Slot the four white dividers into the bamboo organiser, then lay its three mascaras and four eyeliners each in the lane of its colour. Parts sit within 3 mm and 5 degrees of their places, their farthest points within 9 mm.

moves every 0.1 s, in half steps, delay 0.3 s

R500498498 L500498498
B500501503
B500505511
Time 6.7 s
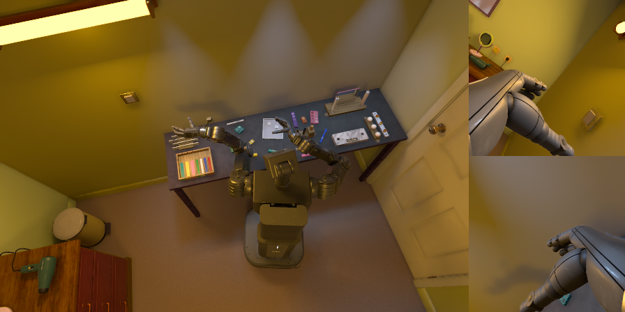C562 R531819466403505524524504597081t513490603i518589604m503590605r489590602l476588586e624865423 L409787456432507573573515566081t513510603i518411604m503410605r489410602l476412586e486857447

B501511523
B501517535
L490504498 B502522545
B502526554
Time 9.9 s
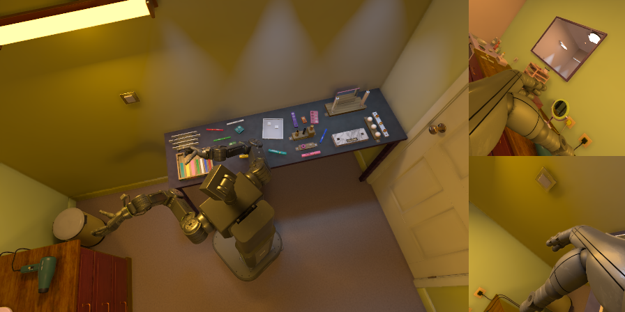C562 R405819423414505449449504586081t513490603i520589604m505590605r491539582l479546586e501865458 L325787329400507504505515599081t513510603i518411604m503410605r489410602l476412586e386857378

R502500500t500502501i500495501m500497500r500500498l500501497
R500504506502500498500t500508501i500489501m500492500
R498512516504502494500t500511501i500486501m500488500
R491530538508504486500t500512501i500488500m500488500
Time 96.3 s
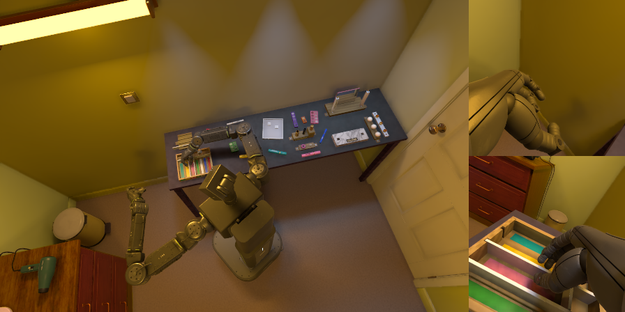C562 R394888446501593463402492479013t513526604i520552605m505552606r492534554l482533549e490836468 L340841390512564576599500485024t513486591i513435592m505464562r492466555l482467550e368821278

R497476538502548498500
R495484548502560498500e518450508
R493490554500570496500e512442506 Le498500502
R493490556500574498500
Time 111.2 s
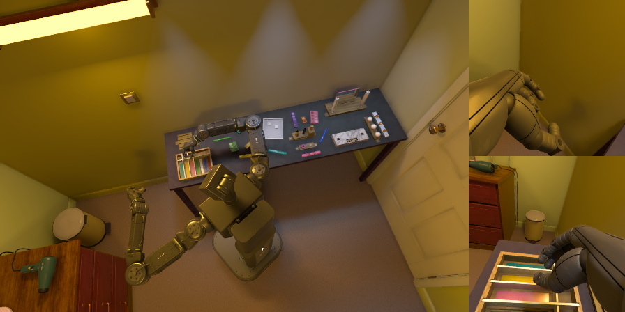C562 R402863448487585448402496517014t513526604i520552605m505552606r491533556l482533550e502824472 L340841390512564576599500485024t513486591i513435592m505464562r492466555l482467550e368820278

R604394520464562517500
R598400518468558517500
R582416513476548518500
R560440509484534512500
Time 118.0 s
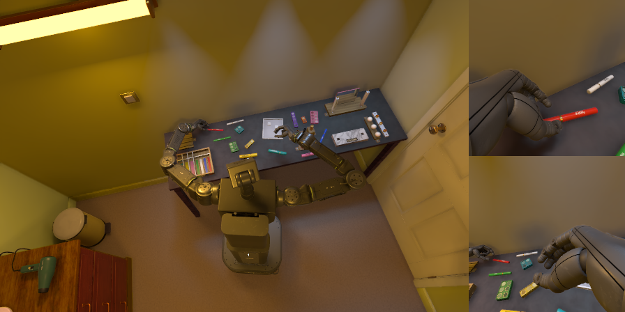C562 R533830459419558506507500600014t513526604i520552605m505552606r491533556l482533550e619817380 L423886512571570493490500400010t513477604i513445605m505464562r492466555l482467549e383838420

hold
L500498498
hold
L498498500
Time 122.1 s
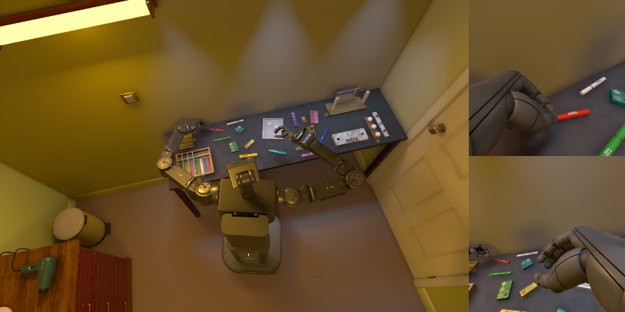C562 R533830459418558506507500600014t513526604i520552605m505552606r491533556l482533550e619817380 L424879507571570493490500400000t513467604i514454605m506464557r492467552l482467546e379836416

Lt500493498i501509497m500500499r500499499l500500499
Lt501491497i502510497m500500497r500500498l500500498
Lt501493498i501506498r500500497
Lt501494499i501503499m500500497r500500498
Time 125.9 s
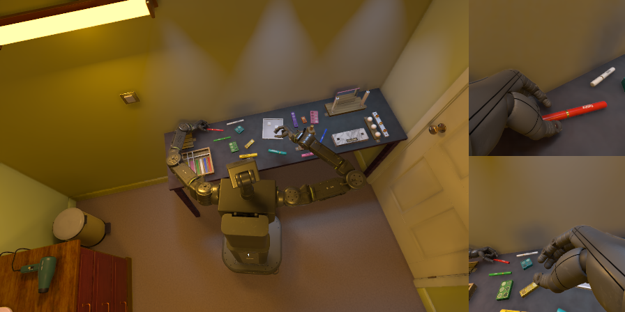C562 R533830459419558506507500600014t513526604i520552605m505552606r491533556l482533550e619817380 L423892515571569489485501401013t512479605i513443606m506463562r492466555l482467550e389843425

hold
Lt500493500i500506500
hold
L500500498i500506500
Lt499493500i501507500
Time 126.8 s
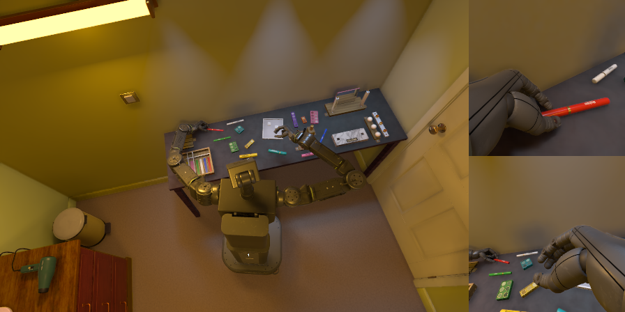C562 R533830459419558506507500600014t513526604i520552605m505552606r491533556l482533550e619817380 L423894515571569489485501401004t514473605i513449606m506463562r492466555l482467550e390845425

L500498498t500489496i502510496m500500497
L500492498t499492497i501507497r500500497
L500476496t499495498i500505498m500500497l500500498
L500456496t500495498r500500498l500500498
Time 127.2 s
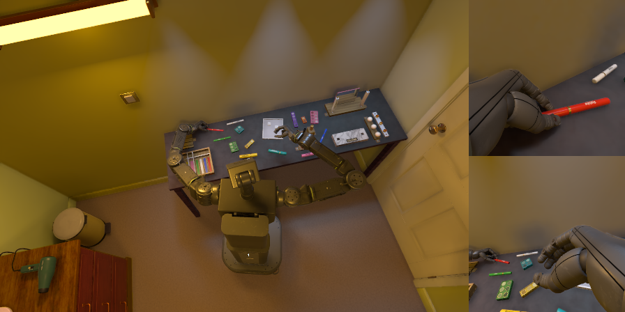C562 R533830459419558506507500600014t513526604i520552605m505552606r491533556l482533550e619817380 L423894515571569489485501401002t514472605i514451606m506463562r492466555l482467550e390845425

L504436482r500499498
L507422460l500499499
L511416440
L513412430500500500500t501493498
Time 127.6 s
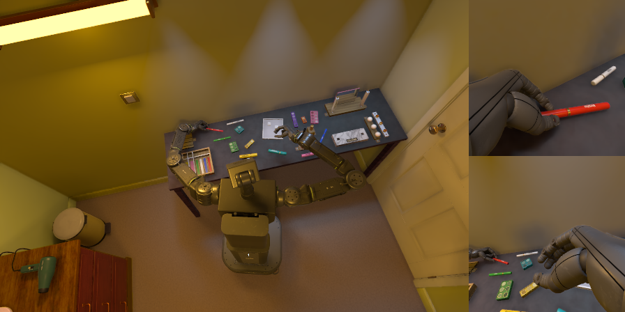C562 R533830459419558506507500600014t513526604i520552605m505552606r491533556l482533550e619817380 L423891515571569489485501401001t513471605i513451605m506463558r492466552l482467547e388843424

L511414438t501492498i501506498m500500499l500500499
L509418460i501507498m500500498r499499499
L504430480t502491498i502508498r499499498l500499498
L502450492t502490497i502509497m500500498
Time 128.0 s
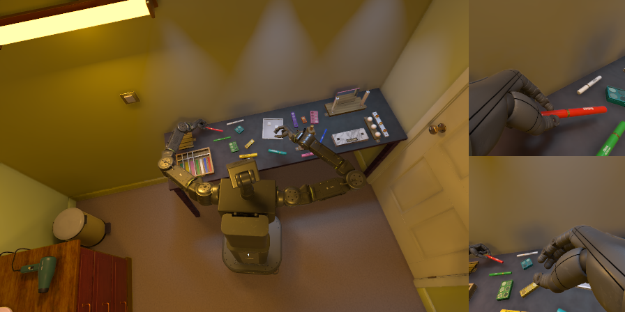C562 R533830459418558506507500600014t513526604i520552605m505552606r491533556l482533550e619817380 L424878507571570490485501401001t513471604i513451605m506463558r492466551l482466546e379836416

L500470496m500500498r500499498
Lt501494498i500507497m500499498
Lt501496499i500505499m499500500r501500500
Lm500500502r500501501l500501501
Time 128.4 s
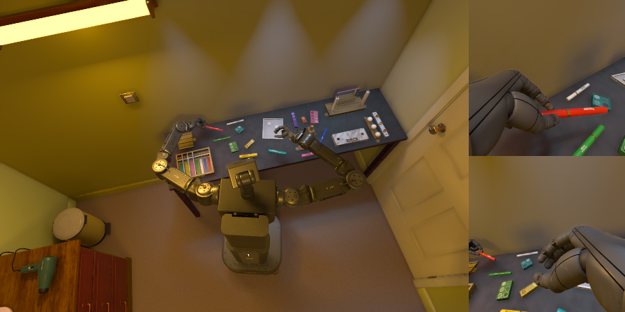C562 R533830459418558506507500600014t513526604i520552605m505552606r491533556l482533550e619817380 L425867502571570490485501401000t514470605i514451606m506463556r491465549l482465544e374831411

Lr500501502
Lm500500502
Lt499496499i501504499l501500501
Lt498497499i500502499 B500495502
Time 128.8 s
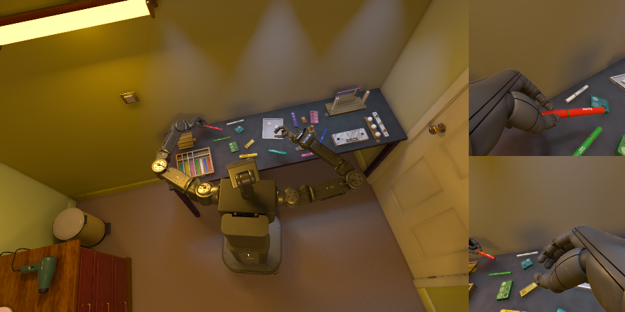C562 R533830459419558506507500600014t513526604i520552605m505552606r491533556l482533550e619817380 L425865502571570490485500401001t514471605i513451606m505463555r492465549l482465544e374831411

Lt498498501i500502500m500500506r500501506l501501505 B500500500
hold
Lt499498501m500500505r500501504l500501504
Lt500497499m500500501l500500501
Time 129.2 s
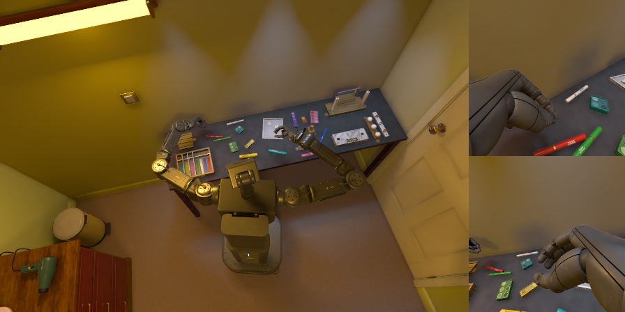C562 R533830459419558506507500600014t513526604i520552605m505552606r491533556l482533550e620817380 L425865502571570490485501401000t514467604i514456605m505463557r492465550l482466545e375831411

Lt500493498i501506498m500500498r500500498l500500499
Lm500500497l500500498
Lr500500497
Li501506498m500500497l500500498
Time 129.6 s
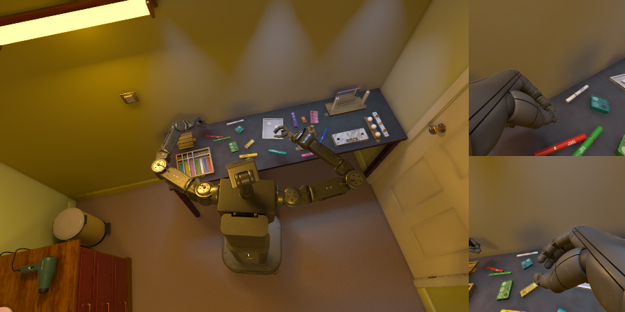C562 R532830459419558506507500600014t513526604i520552605m505552606r491533556l482533550e619817380 L425865502571570490485500401000t513466605i514456605m505463562r492466555l482467550e374831411

Lr500500498l501500498
Lm500500497r500499498l501499498
hold
Lt501495498l500499499
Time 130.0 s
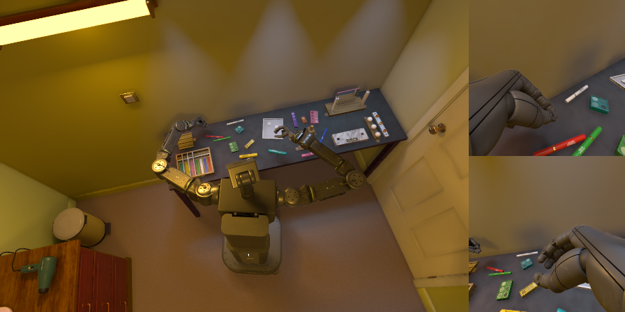C562 R533830459419558506507500600014t513526604i520552605m505552606r491533556l482533550e619817380 L425865502571570490485500401000t513465605i514456605m505463559r492466553l482467548e374831411

Lr500499499
Li501505498
hold
Lt500496498
L500492498t500499498i500502499m500500501
L500482498t500506500i500494501m500500503r500500502l500500501
L500474498t500513500i499486501m500500505l500500503
L500470498t500514500i499486500m500500505r500502503
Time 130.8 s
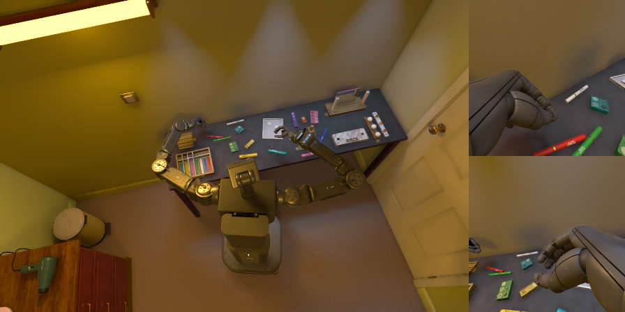C562 R533830459419558506507500600014t513526604i520552605m505552606r491533556l482533550e619817380 L425865502571570489485500401000t513466604i514456605m505463556r492465550l482466546e374831411

L500468498t500510500r500502503
L500468498r500501503l500500501
L500474498i499498500
Ll500501501
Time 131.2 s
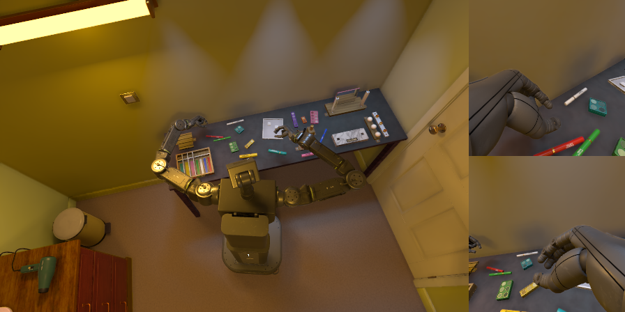C562 R533830459419558506507500600014t513526604i520552605m505552606r491533556l482533550e619817380 L425862502571570489485500401011t513477604i513444606m506463561r492466553l482466548e374830411

hold
Lt500499500
hold
hold
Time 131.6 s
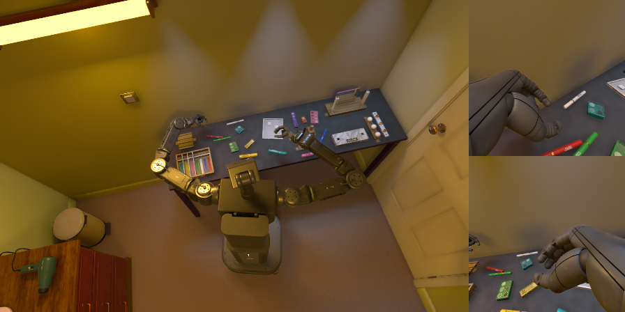C562 R533830459419558506507500600014t513526604i520552605m505552606r491533556l482533550e619817380 L425858502571570489485500401015t513480604i512441605m506463562r492466555l482467550e374828411

L500508498
L498524496
L494558494500498500500
L490594492
L488622490500496500500
L488630490500496500500
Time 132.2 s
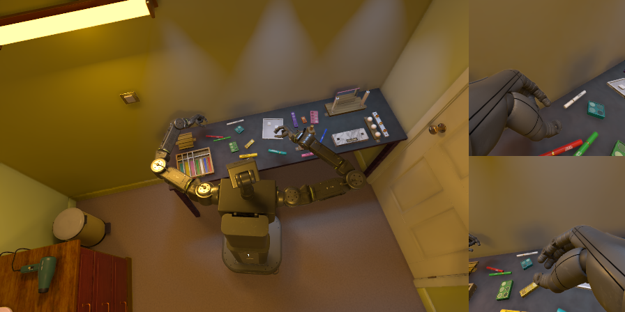C562 R533830459419558506507500600014t513526604i520552605m505552606r491533556l482533550e619817380 L425859502571570490485501401014t513479604i512441605m506463562r492466555l482467550e374829411

L490608490e508534500
L492574492e508524502
L496538494500498502500
hold
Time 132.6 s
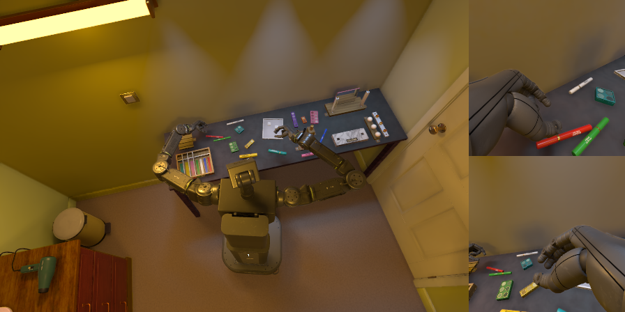C562 R533830459419558506507500600014t513526604i520552605m505552606r491533556l482533550e619817380 L423876501571569490486500401014t513479604i512441605m506463562r492466555l482467550e374835410

L500504498
hold
hold
hold
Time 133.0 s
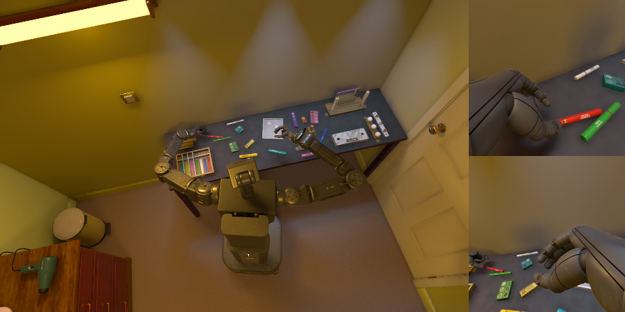C562 R533830459419558506507500600014t513526604i520552605m505552606r491533556l482533550e619817380 L422886500571570491488500401014t513479604i512441605m506463562r492466555l482467550e375838410

L502500498500500498500
L502504498
L502514498
L502526498
L500532498
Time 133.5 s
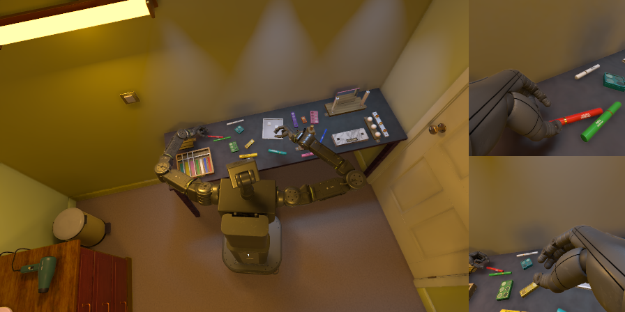C562 R533830459419558506507500600014t513526604i520552605m505552606r491533556l482533550e619817380 L422886500571570491488500401014t513479604i512441605m506463562r492466555l482467550e375838410

L500534498
L500528498
hold
L500508498
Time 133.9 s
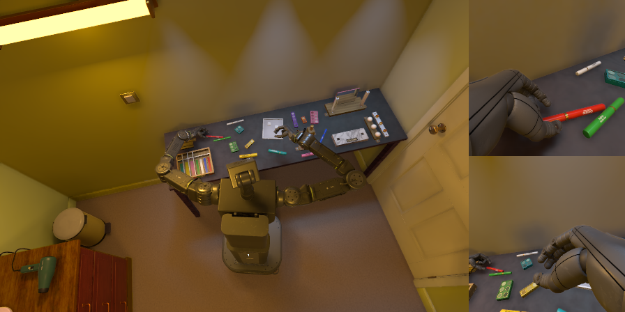C562 R533830459419558506507500600014t513526604i520552605m505552606r491533556l482533550e619817380 L423891500572569491488500401014t513479604i512441605m506463562r492466555l482467550e376840411

hold
hold
hold
Lt500499500i500502500
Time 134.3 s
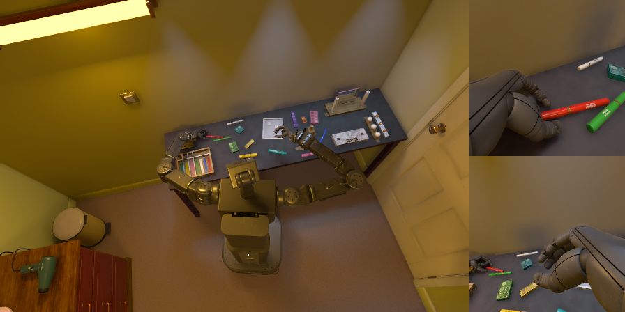C562 R533830459419558506507500600014t513526604i520552605m505552606r491533556l482533550e619817380 L423894500572569491488500401014t513479604i512441605m506463562r492466555l482467550e377842411

Lt500497500i500504500
hold
Lt499497500i500505500
Lt500497500i501505500
Li501505500
Lt500497500i501505500
Lt500497500i500505500
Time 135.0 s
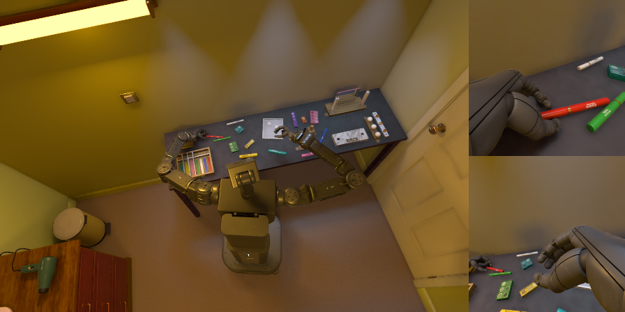C562 R533830459419558506507500600014t513526604i520552605m505552606r491533556l482533550e619817380 L423894500572569491488500401009t513476604i513446606m506463562r492466555l482467550e377842411

Li500505500
hold
Lt500497499i501505498
Lt500494498i501507497m500500497r500500498l500500498
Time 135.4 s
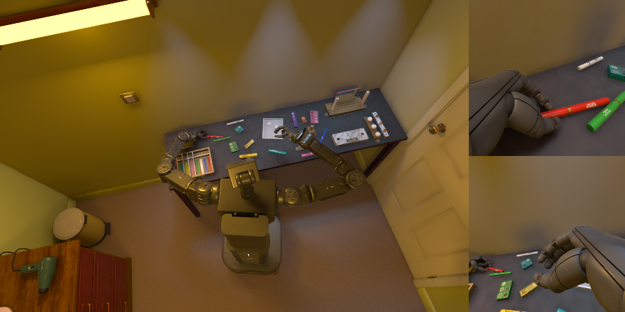C562 R533830459419558506507500600014t513526604i520552605m505552606r491533556l482533550e619817380 L423894500572569491488500401004t513474604i514450606m506463562r492466555l482467550e377842411

Lt500492498i501508497l501500498
L502492498r500500497
L500480498m500500497l501500498
L500454498r500500498
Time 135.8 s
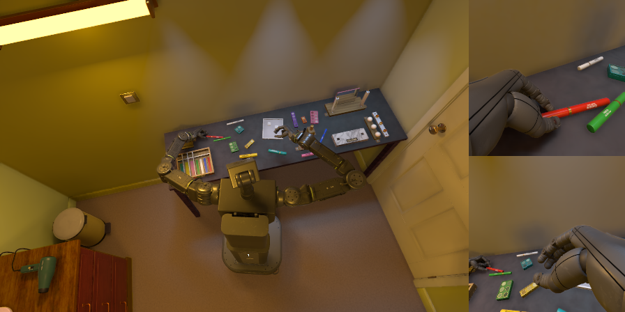C562 R533830459419558506507500600014t513526604i520552605m505552606r491533556l482533550e619817380 L423894500572569491488500401003t513473604i513453605m506463561r492466554l482467549e377842411

L500430498t501492498m500500497r500500498l500500498
L500408498m500500497r500500498l500500498
L500394498i501508498r500500498
L502392498t502491498i502509497m500500498l500499499e486454494
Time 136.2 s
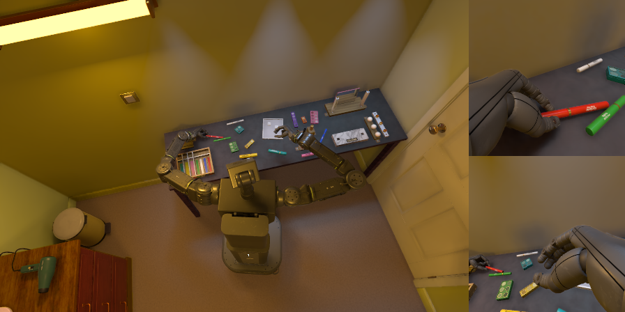C562 R533830459419558506507500600014t513526604i520552605m505552606r491533556l482533550e619817380 L423891500572569491488500401002t512473604i513453605m506463558r492466552l483467547e376841411

L502400498i502510497m500499498r500499498l500499499
L502424498l500499499
L500448498t501491497l500499499
hold
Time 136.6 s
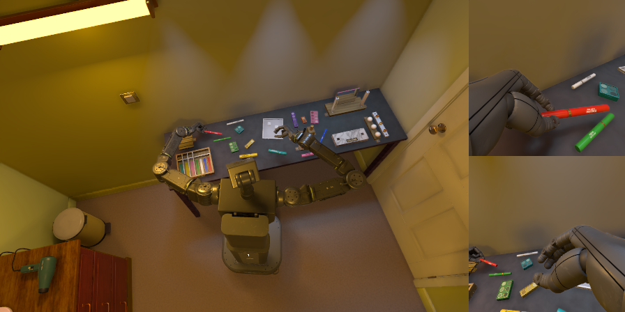C562 R533830459419558506507500600014t513526604i520552605m505552606r491533556l482533550e619817380 L423876500572569491488500401002t512472604i513453606m506463555r492467550l482467545e373834409

Lm500500499r499499499l500499499
hold
hold
L500498498
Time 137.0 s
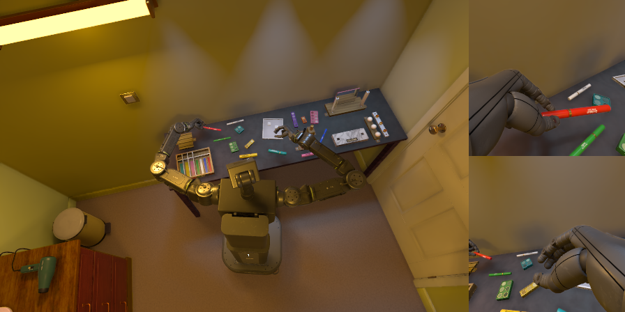C562 R533830459419558506507500600014t513526604i520552605m505552606r491533556l482533550e619817380 L423865500572569491488500401002t513472604i514453606m506462554r492466548l482465544e372830408

B500495502
Lt502491497r500499499 B500486505
B501476509
B502467512
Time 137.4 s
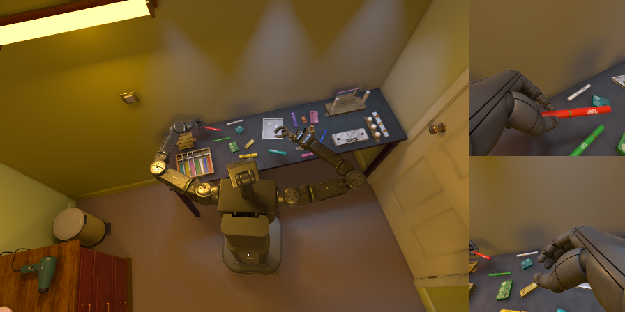C562 R533830459419558506507500600014t513526604i520552605m505552606r491533556l482533550e619817380 L423865500572569491488500401002t513472604i514453606m506462553r491465548l482465543e372830408

B502458515
B502450518
B502444521
B503439523
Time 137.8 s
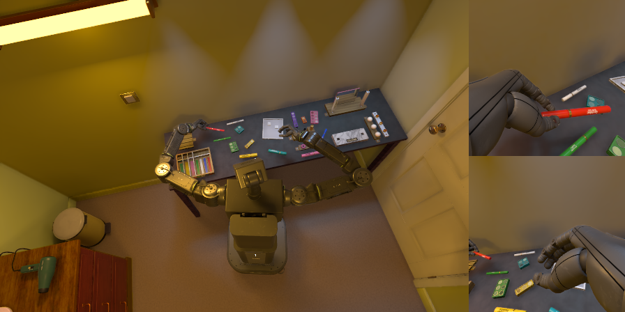C562 R541830460418558504504500600014t513526604i520552605m505552606r491533556l482533550e627817382 L429865498572569493491500400002t513472604i514453606m506462553r491464547l482465543e380830405

B504434525
B504432526
B503431526
B503432525
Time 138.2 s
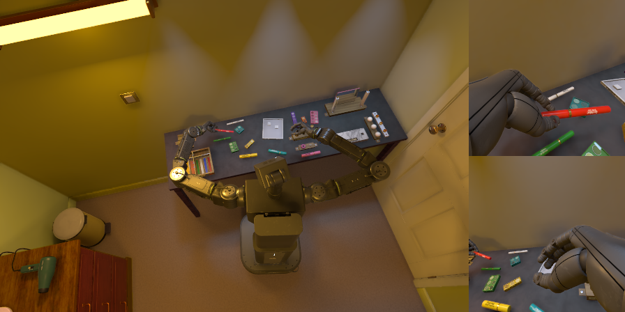C562 R558830463418558498498500600014t513526604i520552605m505552606r491533556l482533550e649817390 L445865493572569498497500400002t513472604i514453606m506462553r491464547l482465543e401830398

B504434524
B504437523
B503441522
B502448520
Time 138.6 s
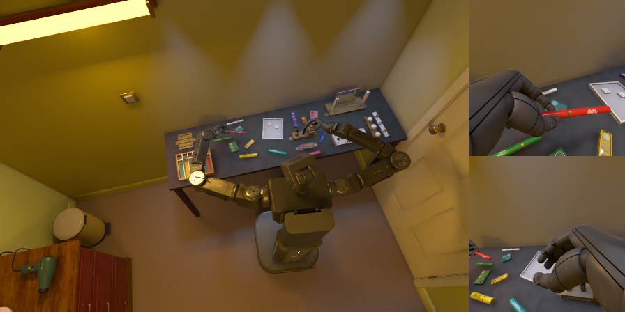C562 R582830468419558491489500599014t513526604i520552605m505552606r491533556l482533550e681817406 L466865489572569504506500400002t513472604i514453606m506462553r491464547l482465543e433830390

B502455517
B501463513
B501472510
B501482507
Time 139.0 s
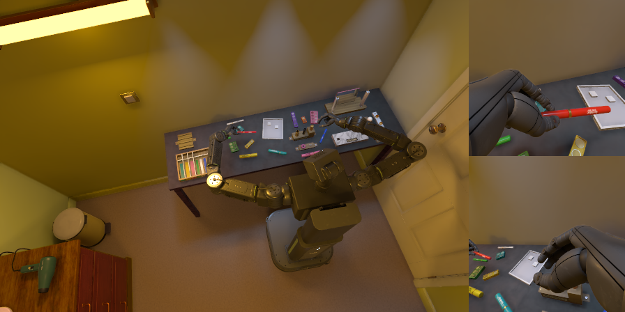C562 R597830473419557487484500599014t513526604i520552605m505552606r491533556l482533550e696817415 L480865488572569508511500401002t513472604i514453606m506462553r491464547l482465543e450830387

B501492504
hold
hold
hold
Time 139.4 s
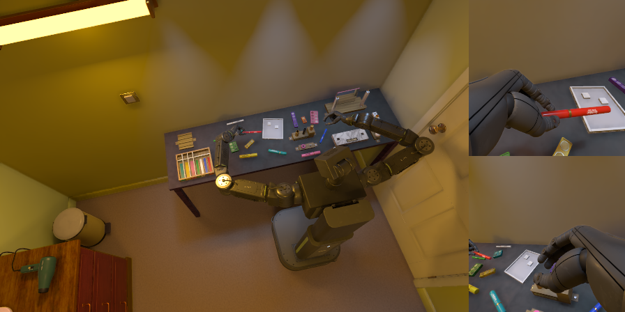C562 R604830476420557484481500598014t513526604i520552605m505552606r491533556l482533550e707817421 L487865487571569510514500401002t513472604i514453606m506462553r491464547l482465543e461830385

hold
hold
hold
hold
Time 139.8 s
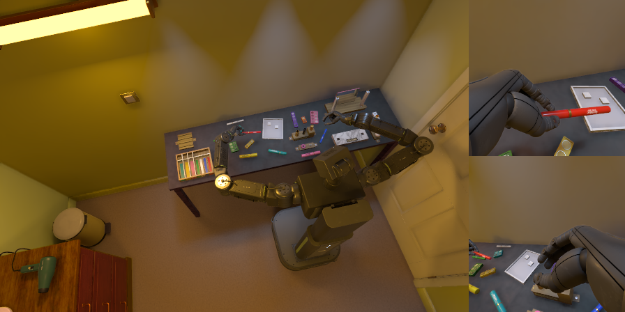C562 R603830476420558484481500598014t513526604i520552605m505552606r491533556l482533550e707817421 L486865487572569510514500401002t513472604i514453606m506462553r491464547l482465543e462830385

L496494494500496500500
L488488486500490500500
L471484468500476500500
L451486449500462498500
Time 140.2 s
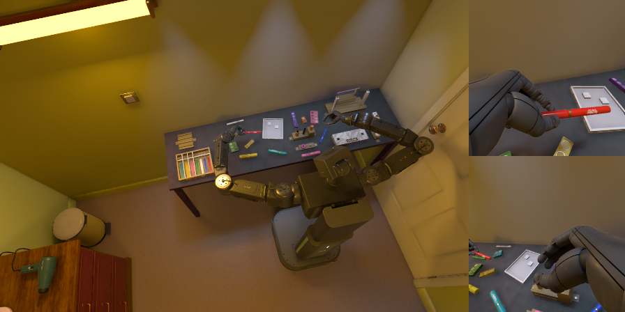C562 R603830476420558484481500598014t513526604i520552605m505552606r491533556l482533550e707817421 L486865487571569510514500401002t513472604i514453606m506462553r491464547l482465543e462830385

L435494433500446498500t503491498
L425504423500434498500
L421512417502426498500
L421514415502424498500
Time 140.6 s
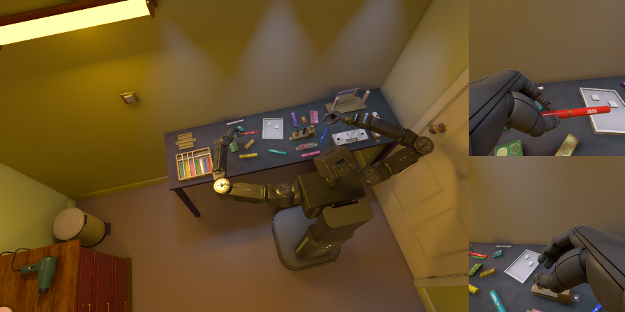C562 R603830476420558484481500598014t513526604i520552605m505552606r491533556l482533550e707817421 L479863481569569523533500405002t513472604i514453606m506462553r491464547l482465543e459827374

L423514415504424496500
L423514417504424498500
L423512419504422498500
L421512419504422498500t500491497
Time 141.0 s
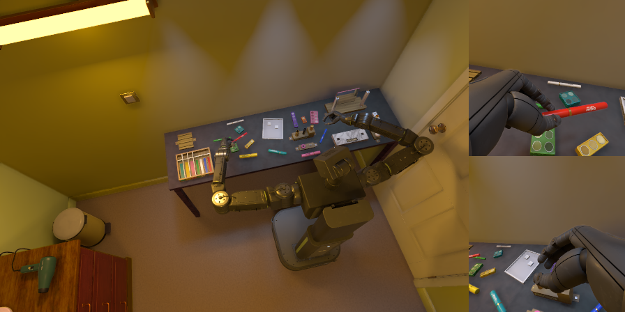C562 R603830476420558484481500598014t513526604i520552605m505552606r491533556l482533550e707817422 L467866470556569547565499424002t515472604i514453606m506462553r491464547l482465543e459823359

L419512421506420500500
L419512421506420500500e511504460
L419512421506420502500e506510470
L421516423504422500500
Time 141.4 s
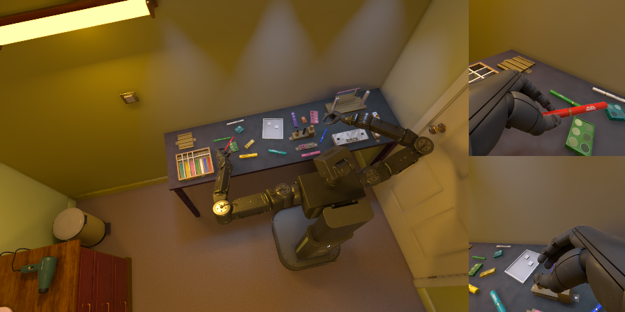C562 R603830476420558484481500598014t513526604i520552605m505552606r491533556l482533550e707817422 L454868457532567567591499458002t515472604i514453606m506462553r491464547l482465543e461820346

L425524427502426500500
L431534433502434502500
L447544449500452502500
L465550465500468502500
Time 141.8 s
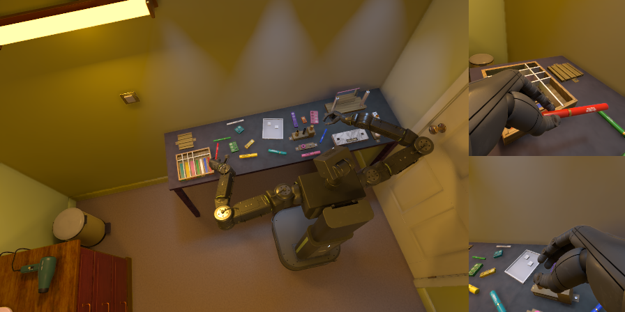C562 R603830476420558484481500598014t513526604i520552605m505552606r491533556l482533550e707817422 L440871444500565576600499500002t514472604i514453606m506462553r491464547l482465543e463820340

L480542480
L492528492
hold
hold
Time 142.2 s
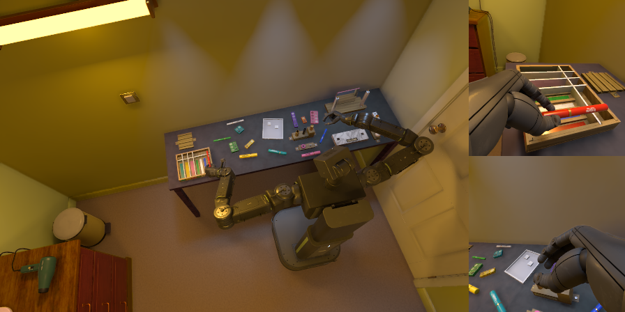C562 R603830476420558484481500598014t513526604i520552605m505552606r491533556l482533550e707817422 L431878436480565574597500526002t514472604i514453606m506462553r491464547l482465543e463821341

hold
L502500498
hold
hold
hold
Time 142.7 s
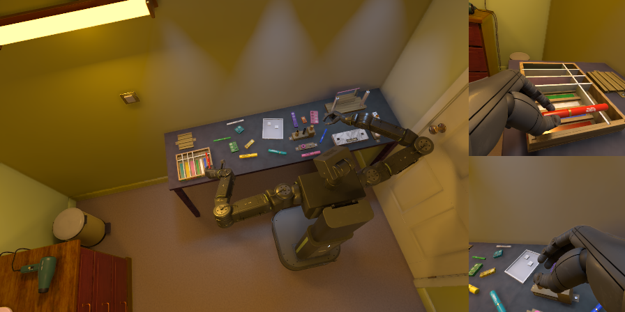C562 R603830476420558484481500598014t513526604i520552605m505552606r491533556l482533550e707817422 L430881436479565573596500528002t514472604i514453606m506462553r491464547l482465543e462822343

L500500496496502498500
L500504494492506494500
L498508494486508490500t499491497
L498510496482506488500
L498512500480504488500
L498514504480502488500
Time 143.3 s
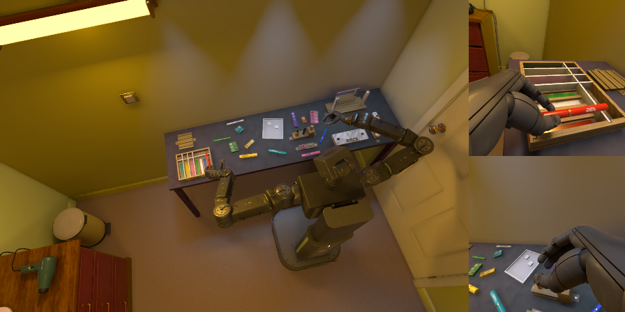C562 R603830476420558484481500598014t513526604i520552605m505552606r491533556l482533550e707817422 L430882435481567572597499526002t514472604i514453606m506462553r491464547l482465543e462821342

L498512508480500490500
L500508506484500492500
L500504504
Lt502492498i501510496
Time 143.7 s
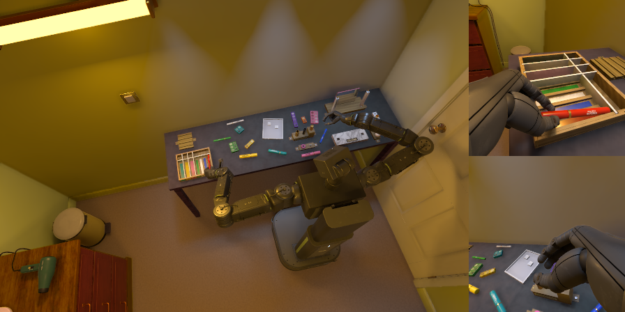C562 R603830476420558484481500598014t513526604i520552605m505552606r491533556l482533550e707817422 L430884435488576564597495524002t513472604i514453606m506462553r491464547l482465543e462821344

hold
hold
L502496500498498500500
L502494500
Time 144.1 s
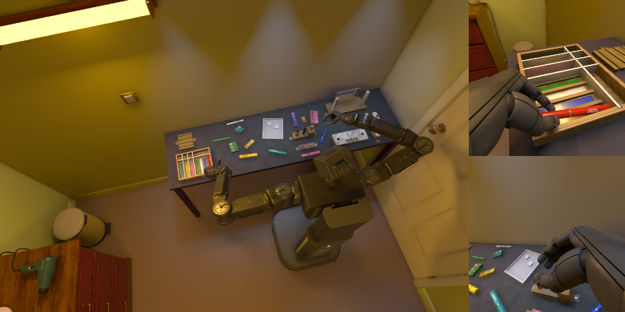C562 R603830476420558484481500598014t513526604i520552605m505552606r491533556l482533550e707817422 L430885436490579560597493525002t513472604i514453606m506462553r491464547l482465543e461822346

L502494500498496500500t501490497i501508497
L502496498498496500500
L502500498
L500502498498496500500
